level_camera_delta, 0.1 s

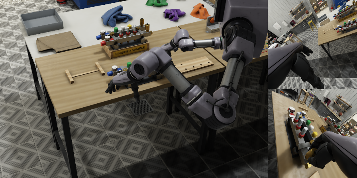R 182 1225 1863, 0 100 0, -91 0 42, 23, tips 11 28 124, 22 65 125, 5 68 125, -12 43 56, -28 40 51. L -35 877 1098, 0 100 0, 76 0 -65, 96, tips 15 12 123, 26 -105 124, 5 -106 125, -16 -106 122, -40 -102 103. Base. Camera 1335, 0 61 79, 100 1 0

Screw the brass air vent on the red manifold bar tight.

R501499502500522500485t509537484i498480493m500481492r500500500l500500500 L500500501500500500500t500500500 B500500500
